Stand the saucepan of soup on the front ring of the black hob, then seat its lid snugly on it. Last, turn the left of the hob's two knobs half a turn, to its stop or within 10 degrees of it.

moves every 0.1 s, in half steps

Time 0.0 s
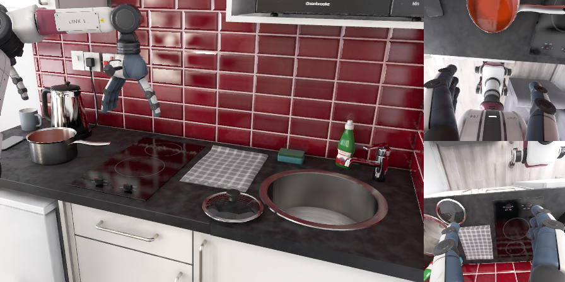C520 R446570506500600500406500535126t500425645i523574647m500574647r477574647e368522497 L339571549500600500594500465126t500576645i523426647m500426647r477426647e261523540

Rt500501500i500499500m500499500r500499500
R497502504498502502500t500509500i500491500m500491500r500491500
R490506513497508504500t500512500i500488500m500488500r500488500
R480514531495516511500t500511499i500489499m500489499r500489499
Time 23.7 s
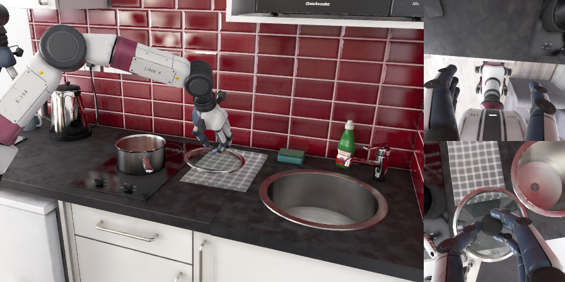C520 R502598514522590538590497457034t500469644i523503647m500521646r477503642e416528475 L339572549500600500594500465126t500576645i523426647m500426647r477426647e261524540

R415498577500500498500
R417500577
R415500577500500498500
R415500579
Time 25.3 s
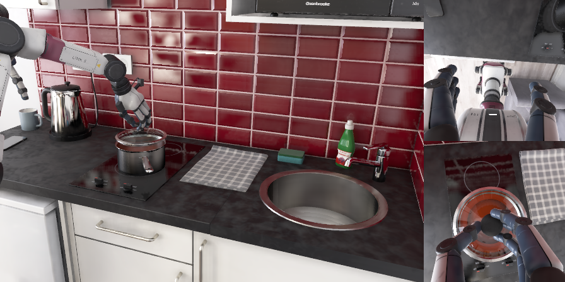C520 R439603572528589537590490457034t500469644i523503647m500521646r477503642e366527502 L339571549500600500594500465126t500576645i523426647m500426647r477426647e261524540

R498528500
R500524500
R500518498
R500514498
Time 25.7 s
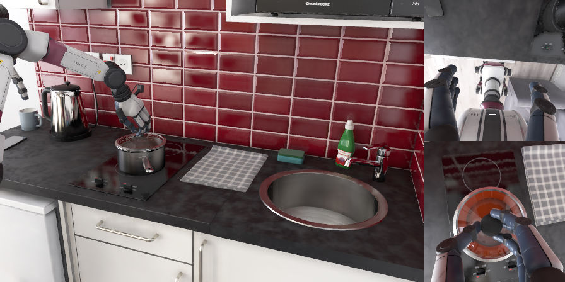C520 R439608572528589537590490456034t500469645i523502647m500520646r477503642e367528502 L339571549500600500594500465126t500576645i523426647m500426647r477426647e261524540

hold
Rr500500501
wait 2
R498508502t500518495i500486492m500485494
R496508502t500507498i500494497m500494498r500499500
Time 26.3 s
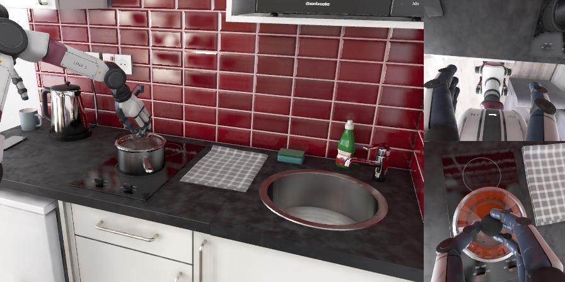C520 R439608572527589537589491456034t500469645i523503647m500521646r477503642e367528502 L339572549500600500594500465126t500576645i523426647m500426647r477426647e261524540

R494508503t500499500i500501500m500501500r500501500
R495508505t500498500i500502500m500502500r500502500
R495506505t500497500i500503500m500503500r500504501
R496502502t500499500i500500499m500499500r500501501
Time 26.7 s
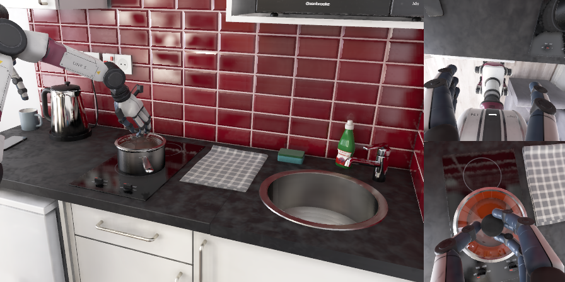C520 R439608573528589537589490456039t500467645i523505647m500524646r477504642e366528503 L339572549500600500594500465126t500576645i523426647m500426647r477426647e261524540

Rt500495500i500504500m500503500r500506501
Rt500487500i500523500m500513500r500523503
Rt500488500i500534498m500517499r500536503
Rt500494500i500534497m500512500r500537503
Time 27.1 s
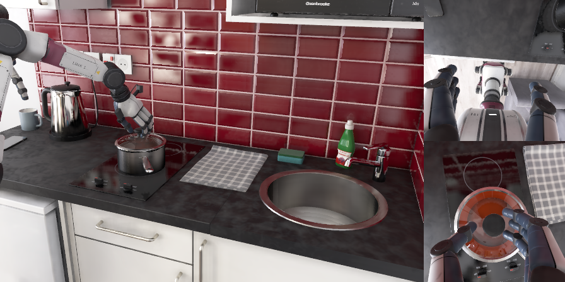C520 R438608573528589537590490457062t500457645i523529646m500537646r477529645e366528503 L339571549500600500594500465126t500576645i523426647m500426647r477426647e261524540

Rt500501500i500517499m500503500r500519501
R500498500t500504501i500504501r500503501
R498490498498498500500t500505500i500497501
R498482496498496500500i500497501r500496501
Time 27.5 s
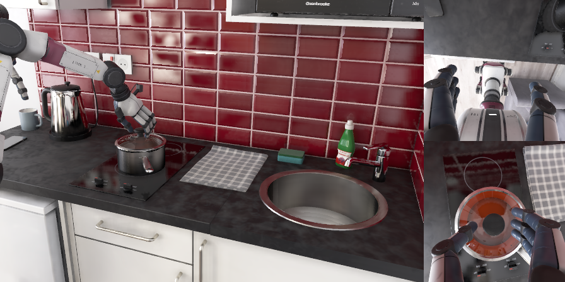C520 R438607573527589537590490458060t500460645i523538646m500538646r477539646e366528502 L339571549500600500594500465126t500576645i523426647m500426647r477426647e261524540

R498486496e521478475
Re544470462
Re552474463
R500500500e552480465
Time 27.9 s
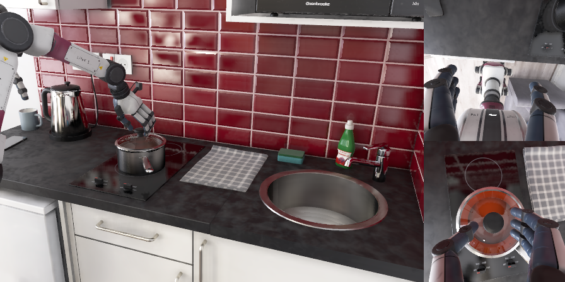C520 R438606572527589537590490458059t500461645i523537647m500537646r477537647e373523496 L339571549500600500594500465126t500576645i523426647m500426647r477426647e261524540

Re552484467
Re552488467
Re555492469
Re555494469
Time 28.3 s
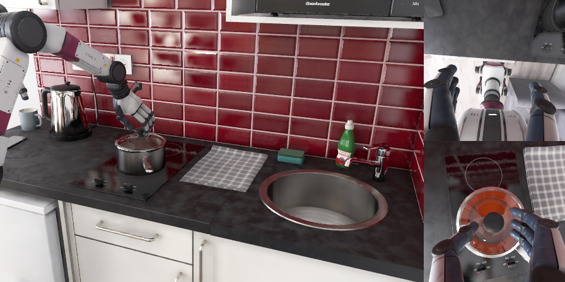C520 R438606572527589537590490458059t500461645i523537647m500537646r477537647e384520490 L339571549500600500594500465126t500576645i523426647m500426647r477426647e261524540

Re555498471
R500500500e555502473
Re557506473
Re559510473
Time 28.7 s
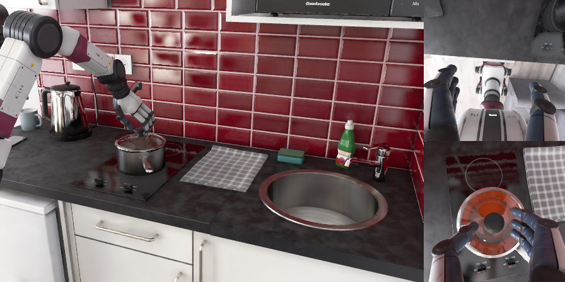C520 R438606572527589537590490458059t500461645i523537647m500537646r477537647e396520484 L339571549500600500594500465126t500576645i523426647m500426647r477426647e261524540

Re563516472
Re565520474
Re568526476
R500500500e570534475
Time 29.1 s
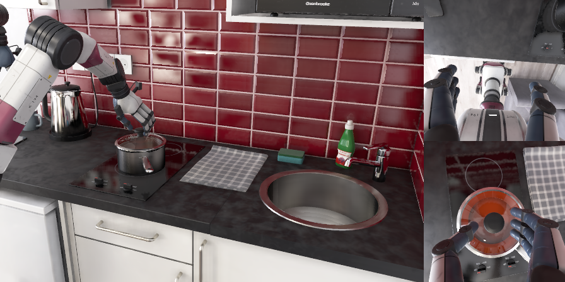C520 R438606572527589537590490458059t500461645i523537647m500537646r477537647e409524478 L339571549500600500594500465126t500576645i523426647m500426647r477426647e261523540

Re572542477
Re570548481
R500498500500498500500e569554484
R500500500e565560490
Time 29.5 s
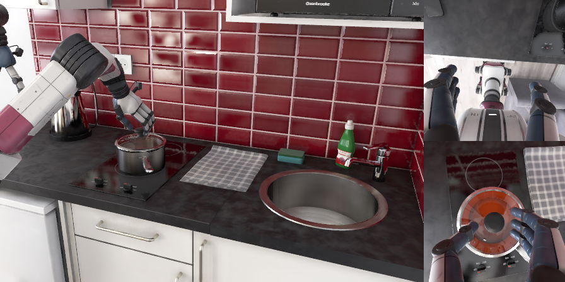C520 R438606572527589537590490459059t500461645i523537647m500537646r477537647e424534474 L339571549500600500594500465126t500576645i523426647m500426647r477426647e261524540

R498490496498496500500t500507500i500492500m500493500r500492500e551550488
R490466487496488498500t500512500i500488500m500488500r500488500e528522479
R477458475494478499500t500512500i500488500m500488500r500488500
R468474466490468499500t500502500i500499500m500499500r500498500
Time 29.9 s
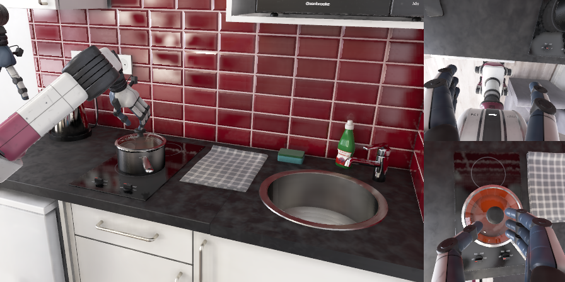C520 R434599569523590537595488470038t500471645i523526647m500527646r477526647e431540469 L339571549500600500594500465126t500576645i523426647m500426647r477426647e261524540

R463498460488464497500t500510498i500495499m500495499r500494499
R463508458488462497500t500502500i500499500m500499500r500499500
R461506458486462500500t500511498i500493499m500494499r500493499e519516476
R460502456486462500500t500501501i500498500m500499501r500498500e528530479
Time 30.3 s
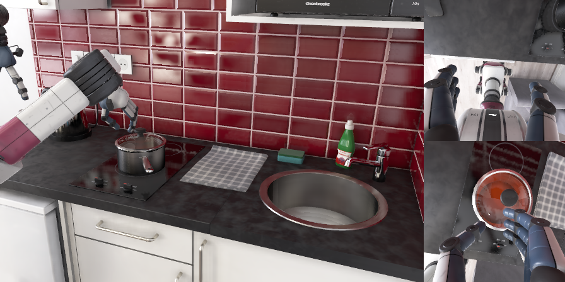C520 R426600559515593534599485498030t500477644i523523646m500524646r477523646e434541463 L339571549500600500594500465126t500576645i523426647m500426647r477426647e261524540

R462504456486464500500t500505499i500497499m500497500r500496499e532540482
R465506458488464497500t500498501i500500501m500499500r500501500e524532485
R463506458488462497500m500499500e514518486
R461504458486462500500e509512491
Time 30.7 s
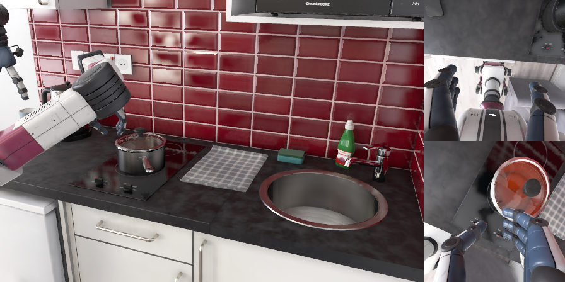C520 R418601550509595528595483527029t500477645i523523647m500523646r477522646e440547459 L339571549500600500594500465126t500576645i523426647m500426647r477426647e261524540

R461506458486462500500e513520492
R463510460486462500500e514522496
R467514464486462498500e508514499
R472522469486464498500e504508502
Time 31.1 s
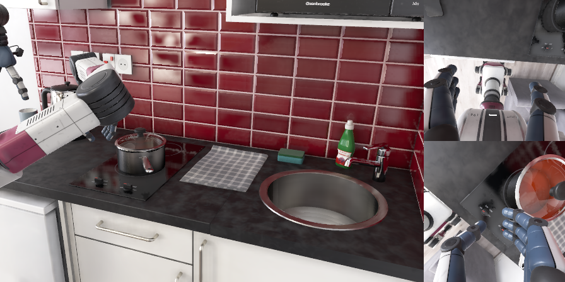C520 R410603542503598520583486553029t500476645i523523647m500523646r477523646e442551458 L339571549500600500594500465126t500576645i523426647m500426647r477426647e261524540

R477534477488464499500e503510508
R484546486488462499500e506516513
R491556489488462497500e506520519
R495566495488464497500
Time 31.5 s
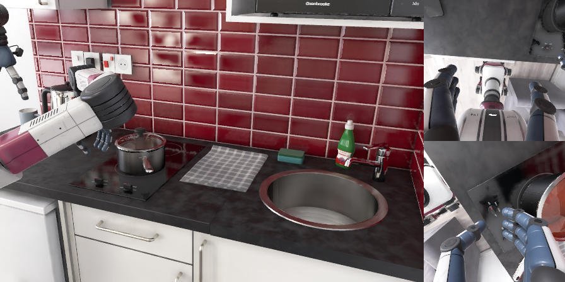C520 R407614538500599512565491575029t500476645i523523647m500523646r477523646e443554460 L339571549500600500594500465126t500576645i523426647m500426647r477426647e261524540

R498572500488464499500
R500574502486462500500
R500570502488466497500
R500558500492472497500
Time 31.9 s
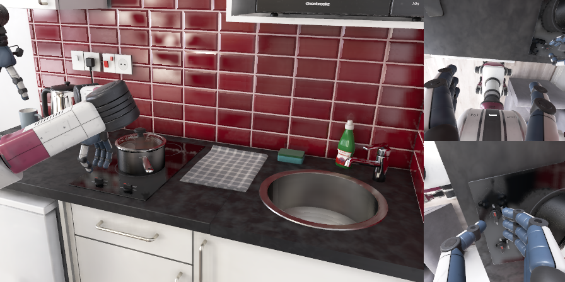C520 R407629538500600502544498590029t500476645i523523647m500523646r477523646e443558467 L339571549500600500594500465126t500576645i523426647m500426647r477426647e261524540

R500546500494480499500
R500538500496488500500
R500532500498494500500
R500528500
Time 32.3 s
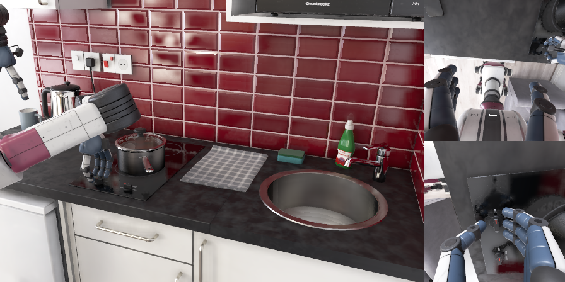C520 R407637538500600499536501593029t500476645i523523647m500523646r477523646e443560470 L339571549500600500594500465126t500576645i523426647m500426647r477426647e261524540

R500520500
hold
hold
Rt500503500i500495499m500497500r500497500
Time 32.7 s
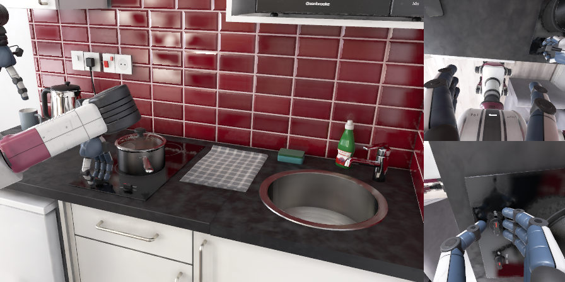C520 R407639538500600500536501593029t500476645i523523647m500523646r477523646e443561471 L339571549500600500594500465126t500576645i523426647m500426647r477426647e261524540

Rt500505500i500494499m500496500r500496500
Rm500495500r500496500
Rt500505500i500495500m500496500r500496500
Rt500505500i500496500m500495500r500496500
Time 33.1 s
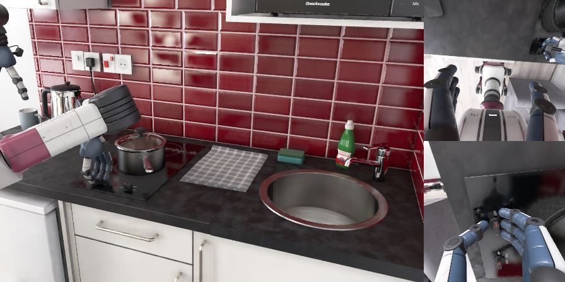C520 R407639538500600500536500593020t500481645i523516646m500519647r477518646e443561471 L339571549500600500594500465126t500576645i523426647m500426647r477426647e261524540

Rt500505500i500496500m500500499r500496500
Rt500505500i500495500m500501500r500496500
Rt500505500r500496500
Rt500505500i500496500r500496500
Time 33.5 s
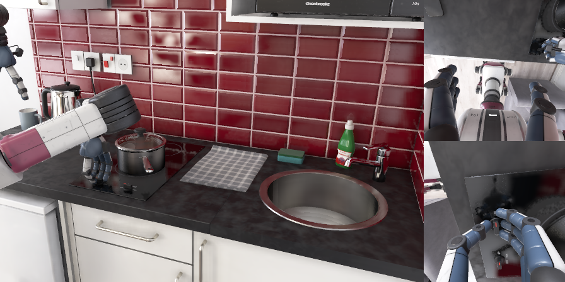C520 R407639538500600500536500593015t500487645i523512646m500520647r477515647e443561471 L339571549500600500594500465126t500576645i523426647m500426647r477426647e261524540

Rt500505500i500495500r500501500
Rt500505500r500501500
Rt500505500i500495500
Rt500501500i500500499m500499500r500499500
